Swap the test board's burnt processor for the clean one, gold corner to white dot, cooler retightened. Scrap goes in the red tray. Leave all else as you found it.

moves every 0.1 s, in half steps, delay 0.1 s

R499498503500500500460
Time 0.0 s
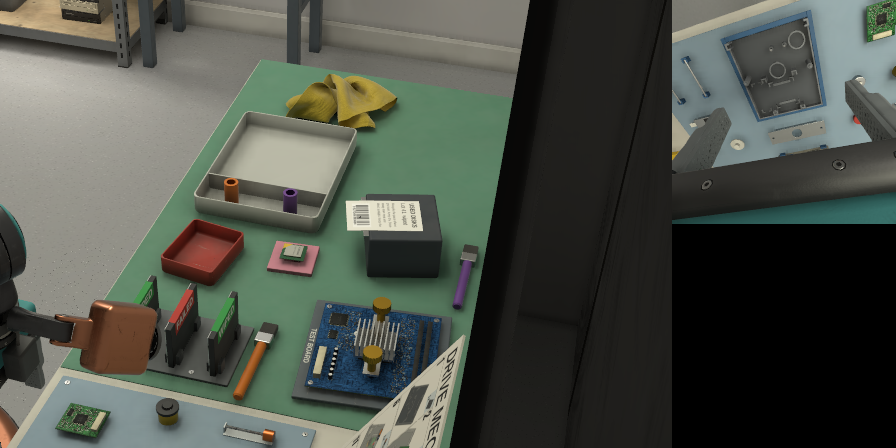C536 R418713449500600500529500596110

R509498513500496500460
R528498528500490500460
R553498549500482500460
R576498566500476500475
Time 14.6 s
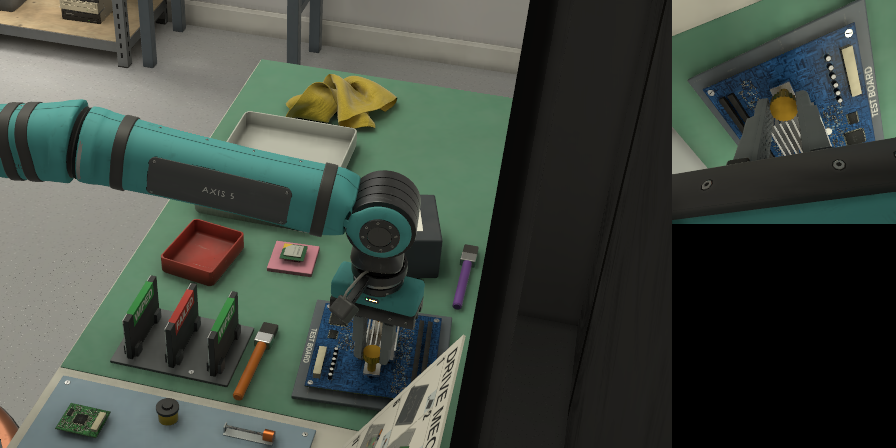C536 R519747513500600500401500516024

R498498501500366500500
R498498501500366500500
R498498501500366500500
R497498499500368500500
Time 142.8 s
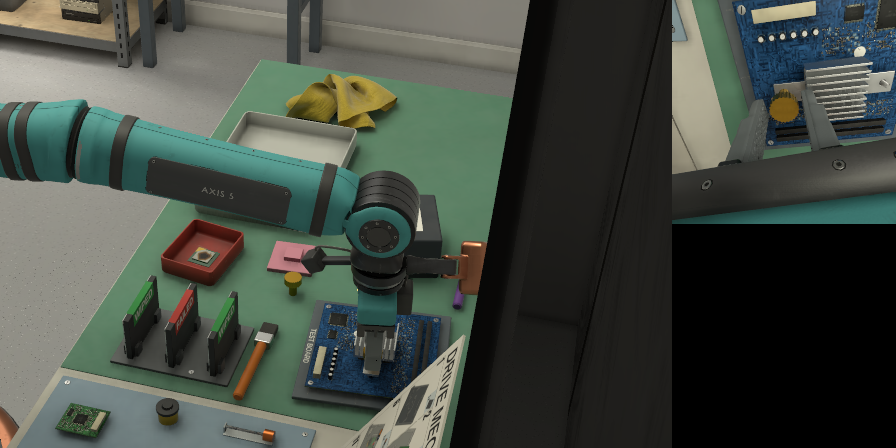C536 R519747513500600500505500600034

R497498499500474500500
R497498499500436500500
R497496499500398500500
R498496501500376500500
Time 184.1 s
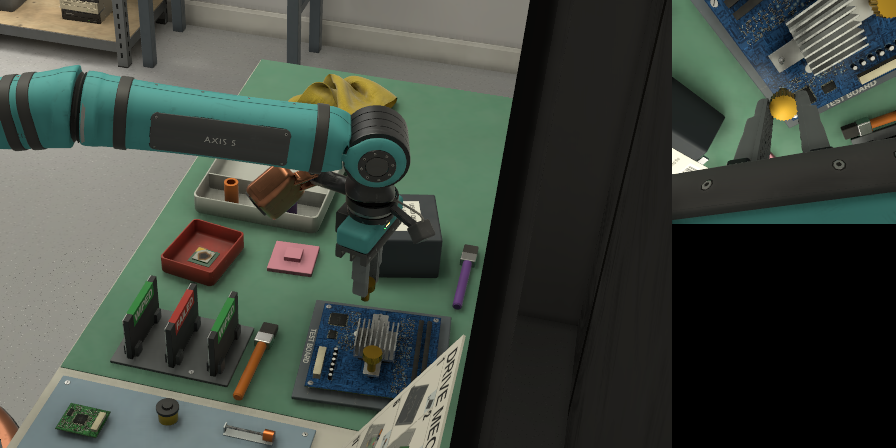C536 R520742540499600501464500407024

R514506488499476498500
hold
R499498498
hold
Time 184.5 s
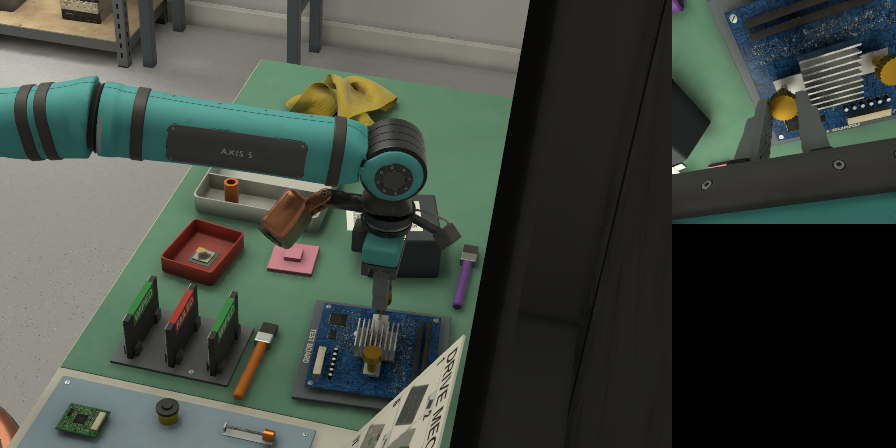C536 R523744537500600500479500402024

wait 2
R497498499
R495500498
R495502498
R497502499
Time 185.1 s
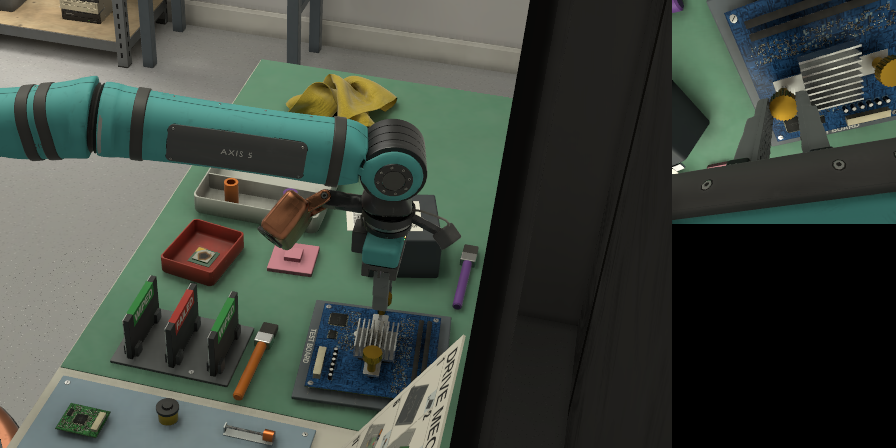C536 R523744537500600500479500402024

R497502499
R497502499
R497502499
R497502499
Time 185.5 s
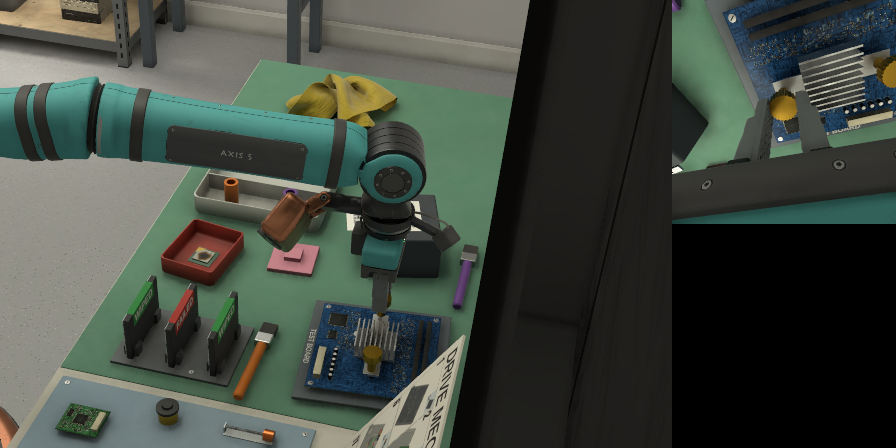C536 R522745537500600500479500402024

R497502499
R497504499
hold
R499502498
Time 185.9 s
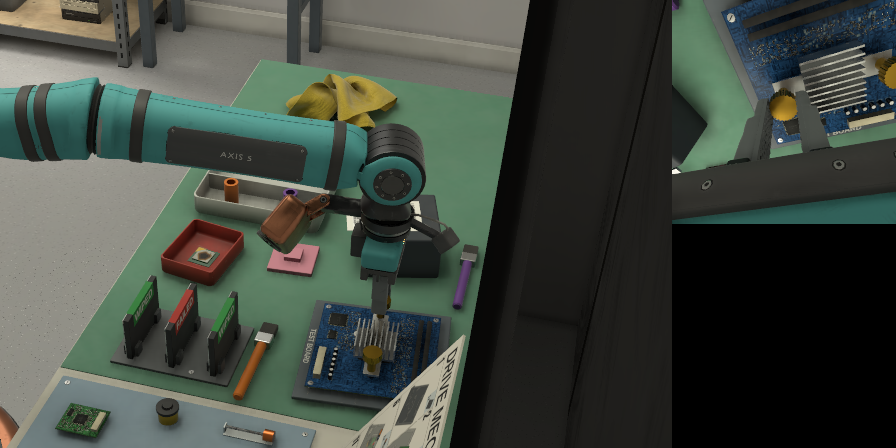C536 R522746537500600500479500402024

R499502498
R499502498
hold
hold
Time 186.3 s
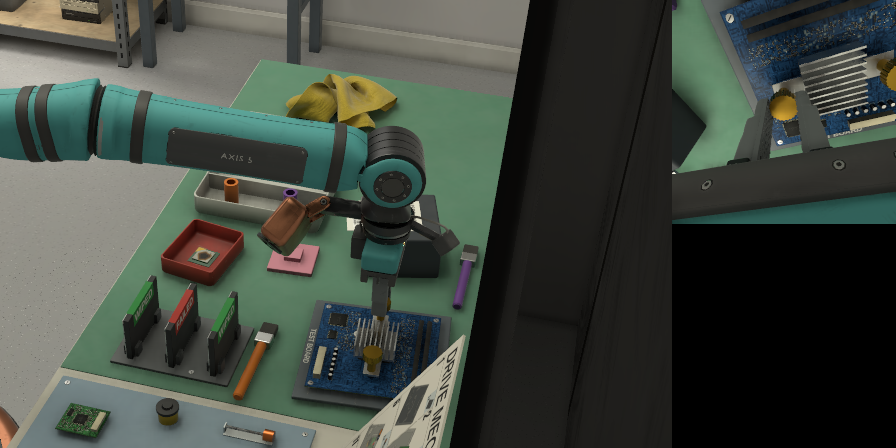C536 R522747537500600500479500402024

R497500499500546500500
R497500499500594500500
R497500499500634500500
R497500499500650500500
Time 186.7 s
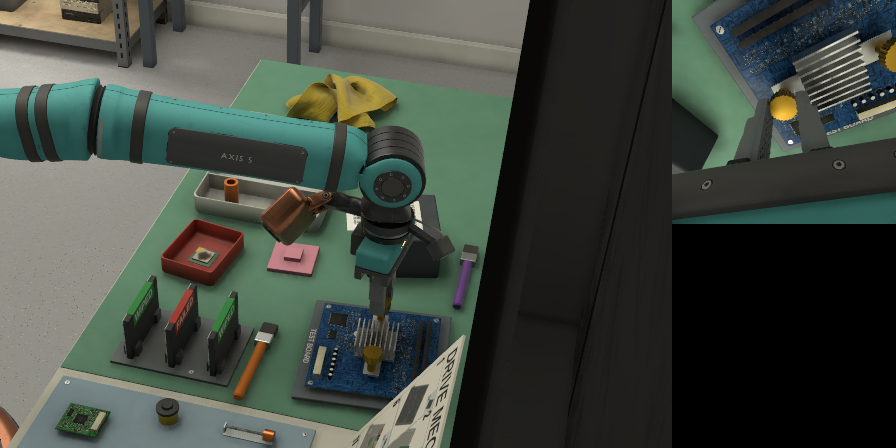C536 R523747537500600500446500416024

R497500499500654500500
R496500497500656500500
R496500497500656500500
R496500497500656500500
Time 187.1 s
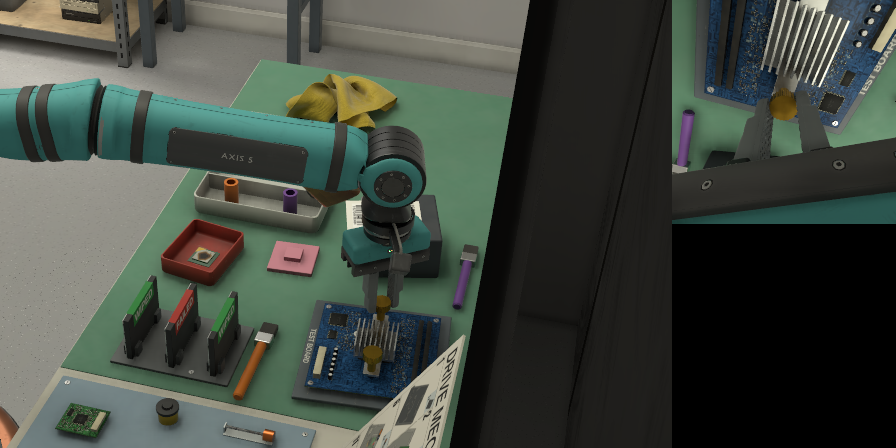C536 R523747538500600500401500483024

R496500497500656500500
R496500497500656500500
R496500497500658500500
R495500498500658500500
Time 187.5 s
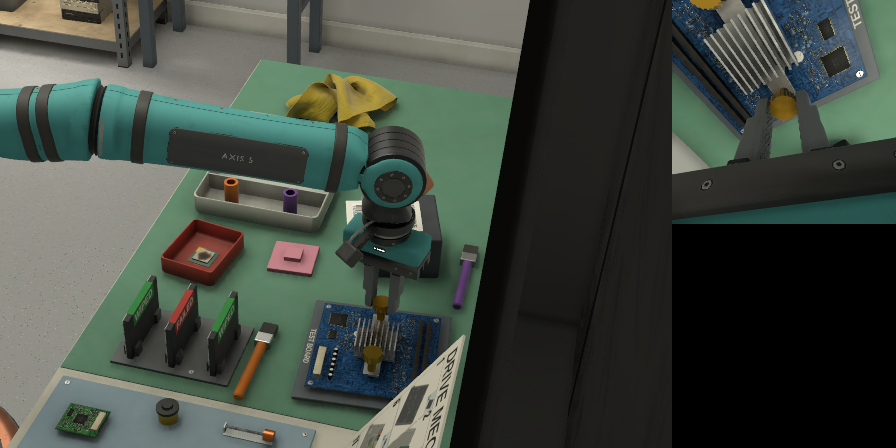C536 R523747538500600500415500553024

R495500498500658500500
R495500498500656500500
R495500498500656500500
R495500498500656500500
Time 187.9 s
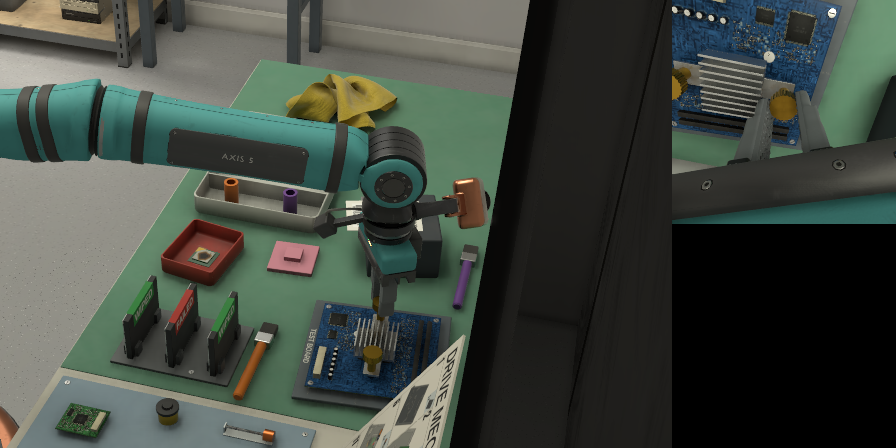C536 R523747537500600500493500600024

R495500498500656500500
R495500498500656500500
R493500499500658500500
R493500499500658500500
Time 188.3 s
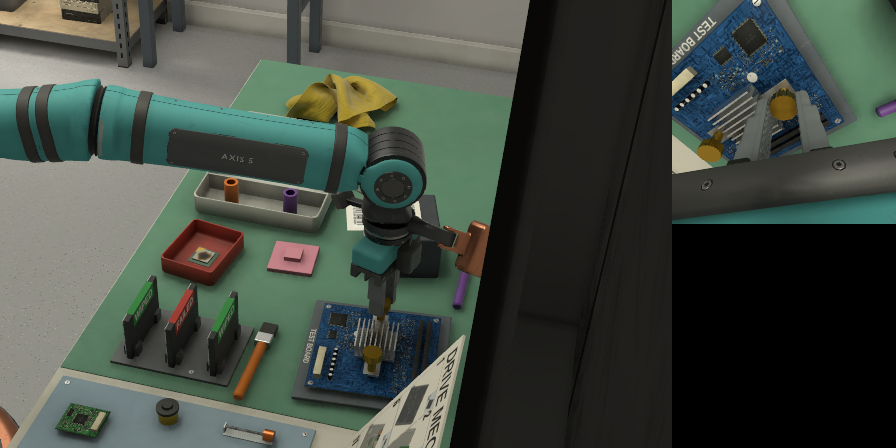C536 R523747537500600500561500579024

R494500501500658500500
R496500500501656502500
R496500500501656502500
R496500500501656502500
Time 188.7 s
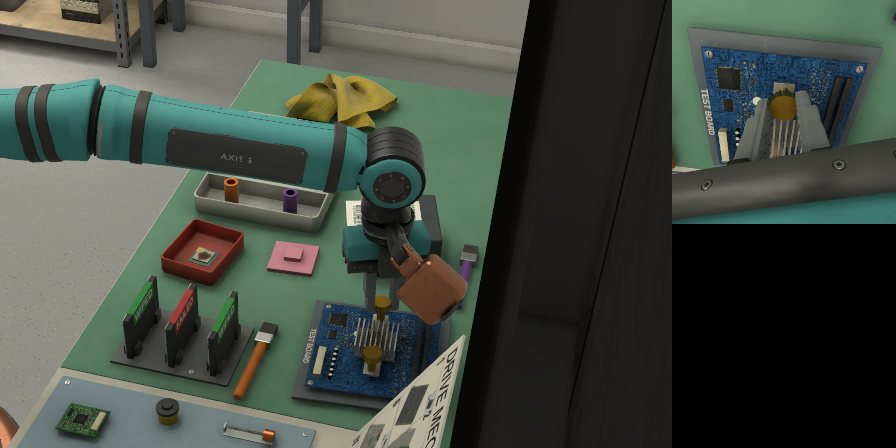C536 R523747537500600500600500496024

R496500500501656502500
R496500500500656500500
R496500500500656500500
R496500500502650499500
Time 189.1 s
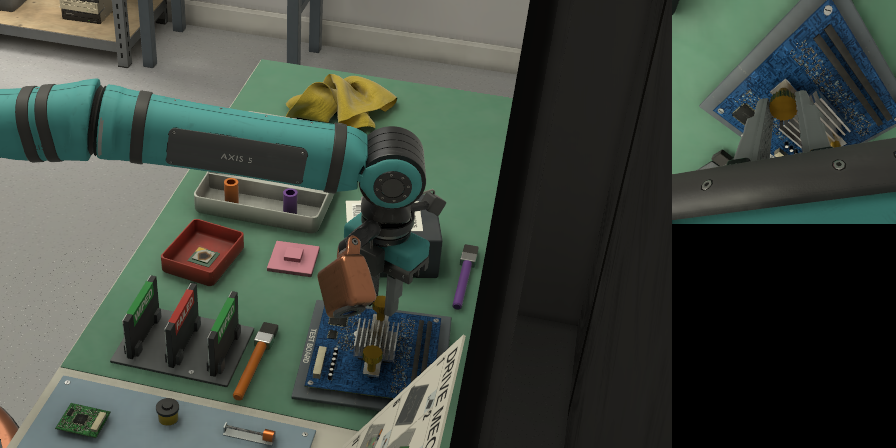C536 R523747537500600500565500424024

R497500499502612499500
hold
R497500499
hold
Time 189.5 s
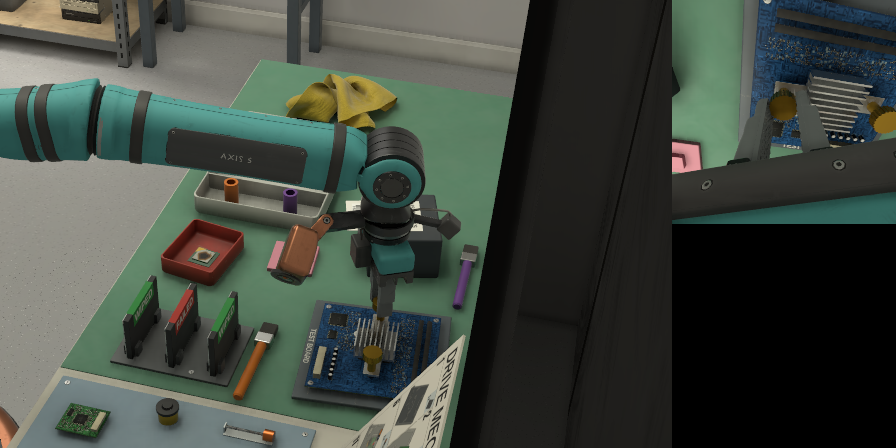C536 R522747537500600500522500402024

hold
hold
R497500499500500500510
hold
hold
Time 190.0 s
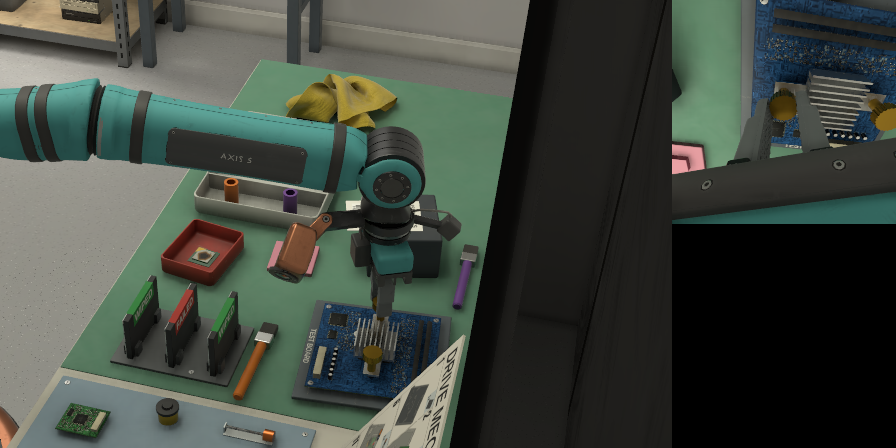C536 R522747537500600500521500402033

hold
R497496499500494500500
R497496499500456500500
R497496499500410500500
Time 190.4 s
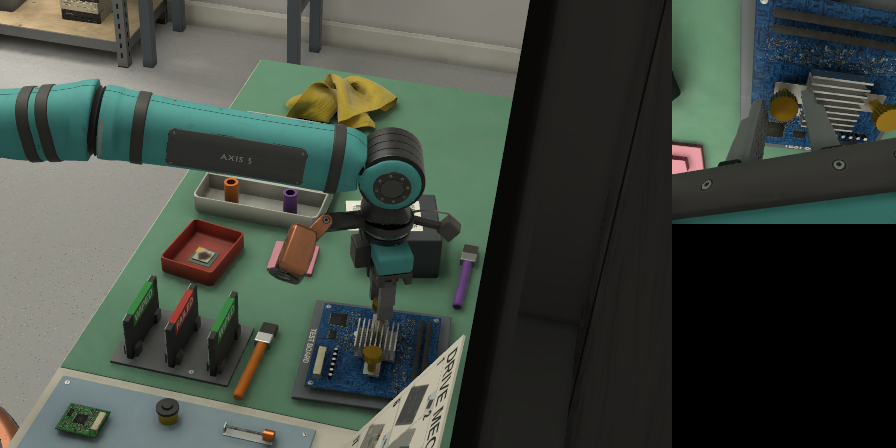C536 R522747537500600500526500403034

R497496499500372500500
R497496499500354500500
R497496499500348500500
R497498499500346500500
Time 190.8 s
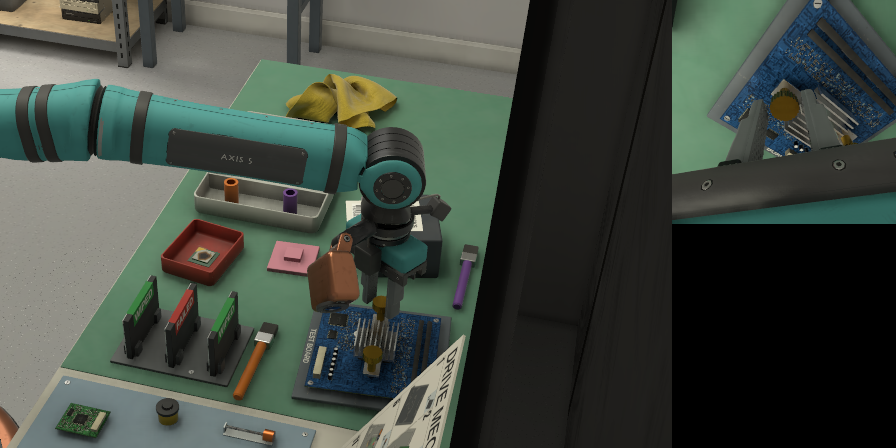C536 R522747537500600500583500444034

R497498499500346500500
R497496499500346500500
R497496499502348499500
R497496499502348499500
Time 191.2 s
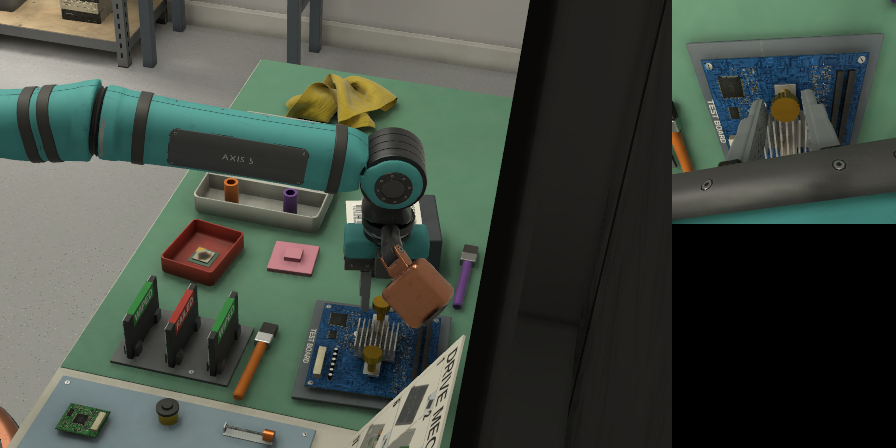C536 R522747537499600500597501523034

R499496498502348499500
R499496498501346497500
R499496498501346497500
R497496499502346499500
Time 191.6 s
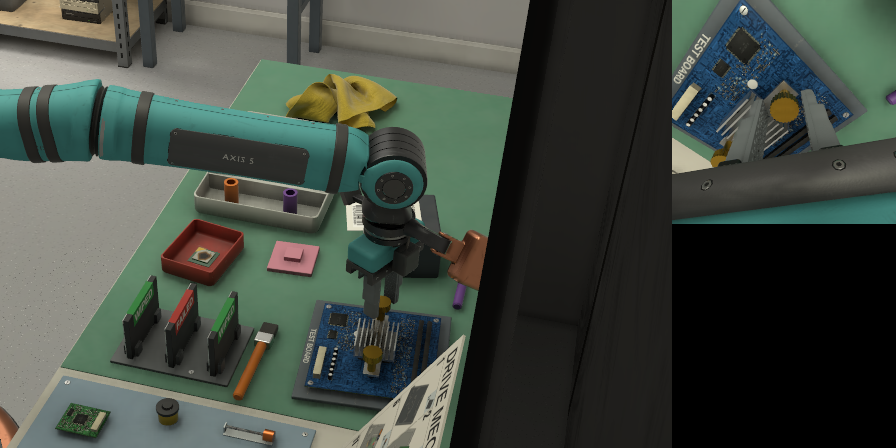C536 R523747537499600500558501581034

R497496499502346499500
R497498499500346500500
R497498499500346500500
R497498499500346500500
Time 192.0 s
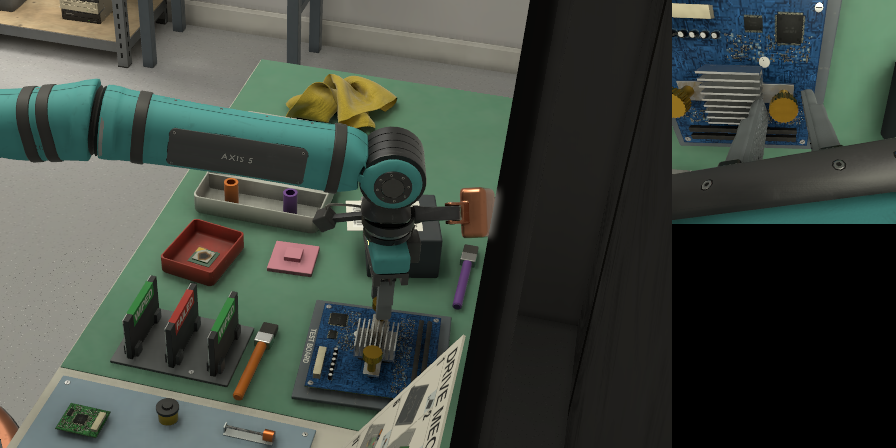C536 R523747537500600500479500598034

R497496499502346499500
R499496498503348501500
R498496496501348502500
R499498498501348502500
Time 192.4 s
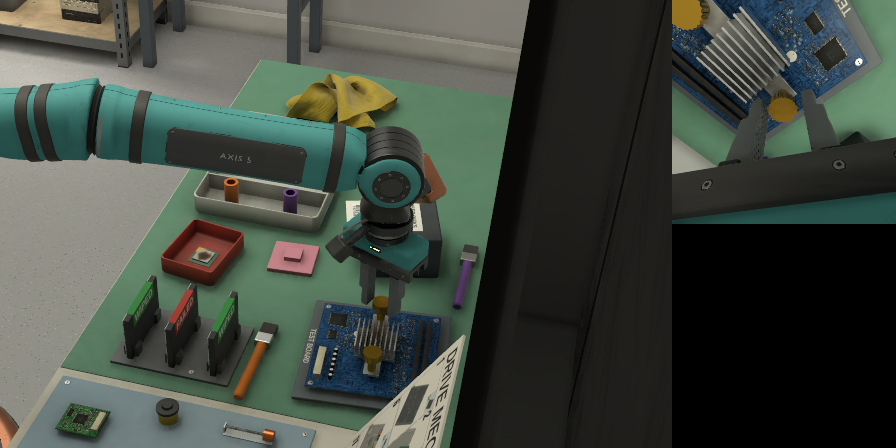C536 R522747537500600500409500542034

R497498499500346500500
R497496499500354500500
R497496499500392500500
hold
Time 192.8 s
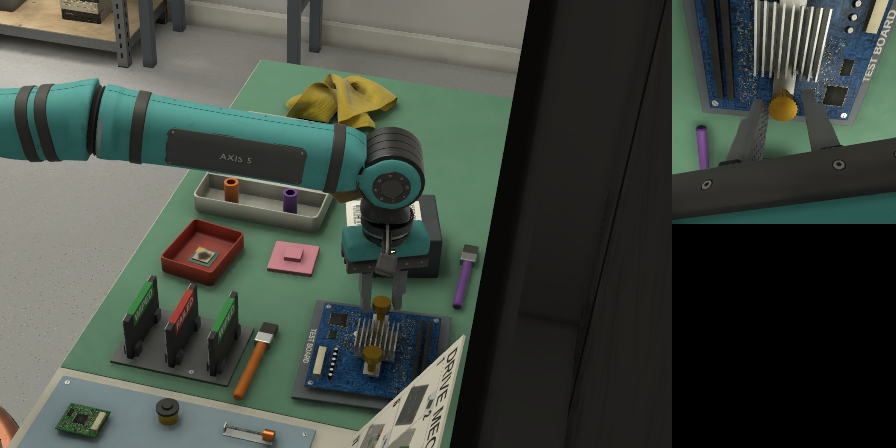C536 R522747537501600500404500473034

R497498499501474502500
R497498499500492500467
hold
R497496499500500500500
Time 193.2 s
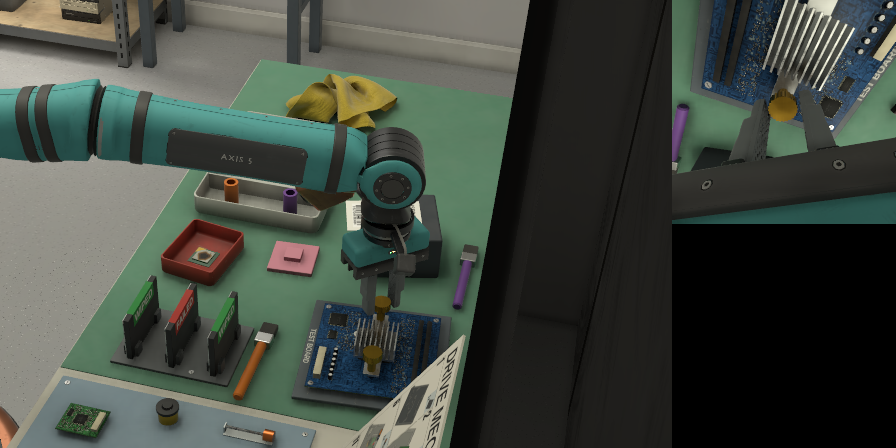C536 R523747537500600500410500456024

hold
R497496499500508500500
R497496499500546500500
R497496499500592500500
R496496497500628500500
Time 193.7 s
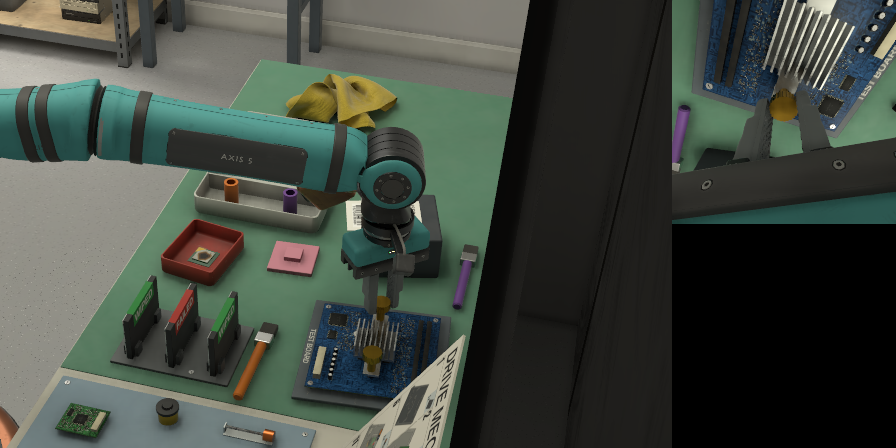C536 R523747537500600500406500466024

R496496497500644500500
R496496497500650500500
R496496497500652500500
R496496497500654500500
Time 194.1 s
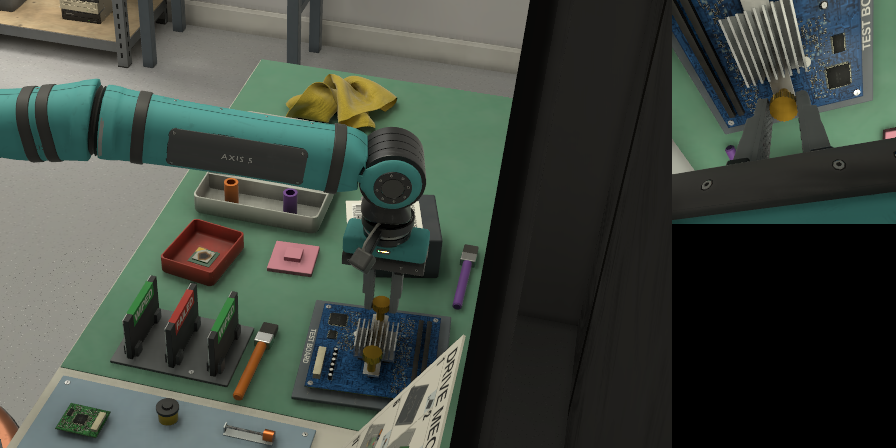C536 R523747537500600500408500540024

R496496497500654500500
R495496498500654500500
R495496498500654500500
R495496498500654500500
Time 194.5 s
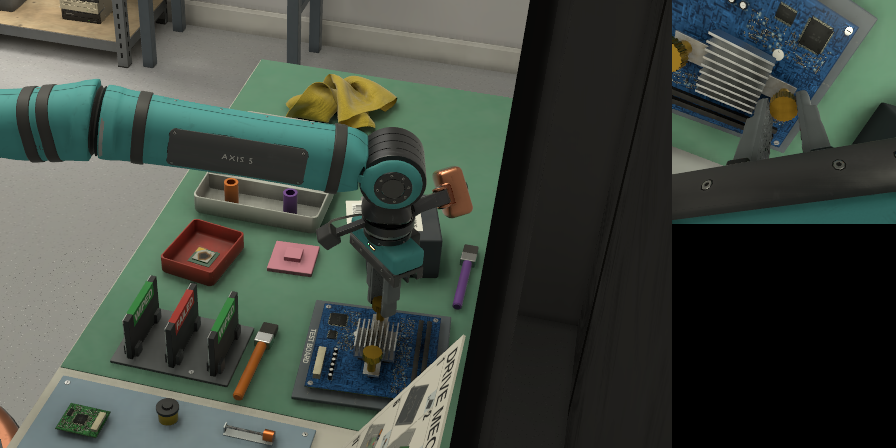C536 R523747537500600500467500594024

R495496498500654500500
R496496500500654500500
R496496500500654500500
R496496500500654500500
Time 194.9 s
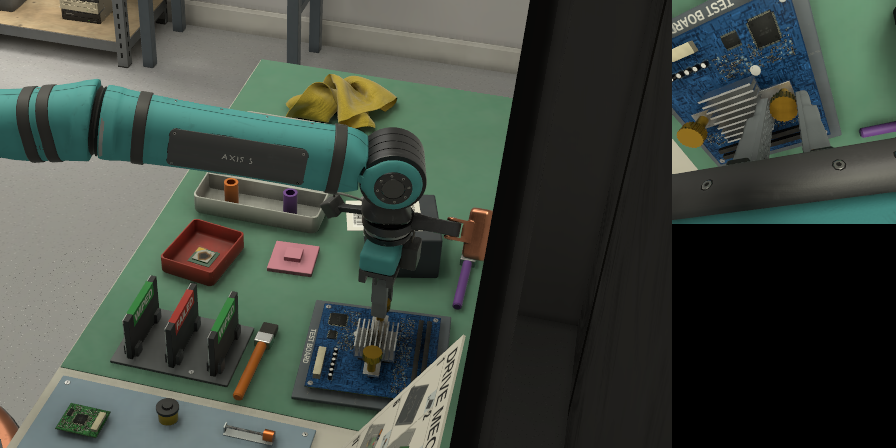C536 R523747537500600500538500592024

R496498500500652500500
R496496500500652500500
R496496500500652500500
R496496500500654500500
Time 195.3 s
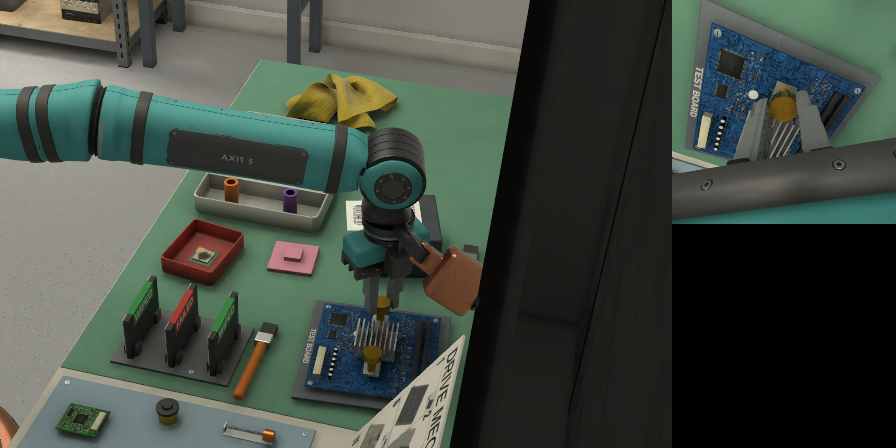C536 R523747537500600500597500525024

R496498500500654500500
R496496500500654500500
R497496499500654500500
R497496499500654500500
